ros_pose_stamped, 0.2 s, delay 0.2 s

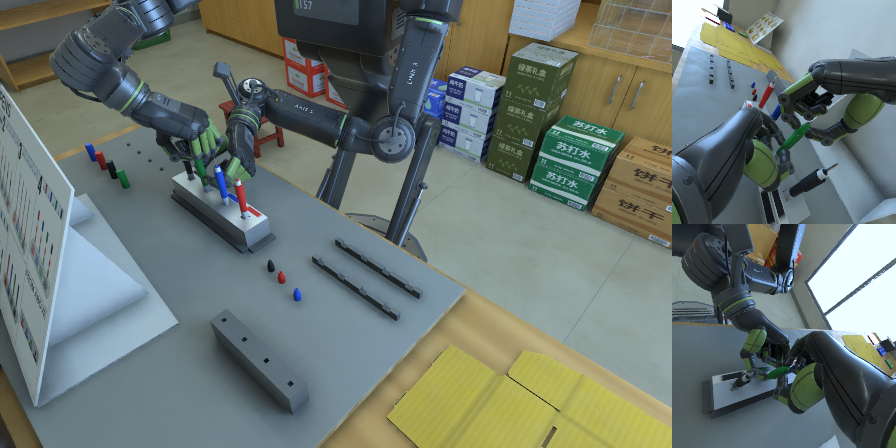R 508 0 941, -4 1 -100, -62 78 4, 2, tips 17 34 107, 18 59 108, 7 44 74, -10 40 66, -21 39 59. L 510 -3 898, 88 -27 -39, -29 -96 0, 1, tips 18 -35 106, 19 -56 108, 6 -46 62, -10 -43 56, -22 -42 50. Base. Camera 917 565 1361, -62 -42 -66, -54 84 -3
right_pose: {position: {x: 0.5077, y: -0.0001, z: 0.9407}, orientation: {x: 0.331, y: -0.943, z: -0.012, w: 0.019}}
right_gripper: {position: 0.0021}
right_thumb: {thumb_x: 0.0174, thumb_y: 0.0341, thumb_z: 0.1068}
right_index: {index_x: 0.0185, index_y: 0.0588, index_z: 0.1081}
right_middle: {middle_x: 0.0065, middle_y: 0.0436, middle_z: 0.0744}
right_ring: {ring_x: -0.0100, ring_y: 0.0403, ring_z: 0.0658}
right_little: {little_x: -0.0210, little_y: 0.0392, little_z: 0.0594}
left_pose: {position: {x: 0.5104, y: -0.0034, z: 0.8976}, orientation: {x: 0.824, y: -0.124, z: 0.546, w: 0.082}}
left_gripper: {position: 0.0007}
left_thumb: {thumb_x: 0.0177, thumb_y: -0.0351, thumb_z: 0.1062}
left_index: {index_x: 0.0188, index_y: -0.0561, index_z: 0.1076}
left_middle: {middle_x: 0.0062, middle_y: -0.0456, middle_z: 0.0621}
left_ring: {ring_x: -0.0105, ring_y: -0.0432, ring_z: 0.0556}
left_little: {little_x: -0.0224, little_y: -0.0419, little_z: 0.0504}
base: {forward: 0.0000, left: 0.0000, turn_left: 0.000}

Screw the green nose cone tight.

right_pose: {position: {x: 0.5070, y: -0.0006, z: 0.9405}, orientation: {x: 0.360, y: -0.933, z: -0.009, w: 0.019}}
right_gripper: {position: 0.0000}
right_thumb: {thumb_x: 0.0183, thumb_y: 0.0388, thumb_z: 0.1035}
right_index: {index_x: 0.0194, index_y: 0.0514, index_z: 0.1044}
right_middle: {middle_x: 0.0065, middle_y: 0.0436, middle_z: 0.0720}
right_ring: {ring_x: -0.0100, ring_y: 0.0403, ring_z: 0.0634}
right_little: {little_x: -0.0209, little_y: 0.0392, little_z: 0.0575}
left_pose: {position: {x: 0.5102, y: -0.0036, z: 0.8974}, orientation: {x: 0.825, y: -0.125, z: 0.545, w: 0.082}}
left_gripper: {position: 0.0001}
left_thumb: {thumb_x: 0.0185, thumb_y: -0.0403, thumb_z: 0.1043}
left_index: {index_x: 0.0196, index_y: -0.0509, index_z: 0.1045}
left_middle: {middle_x: 0.0062, middle_y: -0.0452, middle_z: 0.0625}
left_ring: {ring_x: -0.0106, ring_y: -0.0433, ring_z: 0.0555}
left_little: {little_x: -0.0220, little_y: -0.0419, little_z: 0.0503}
base: {forward: 0.0000, left: -0.0001, turn_left: 0.000}
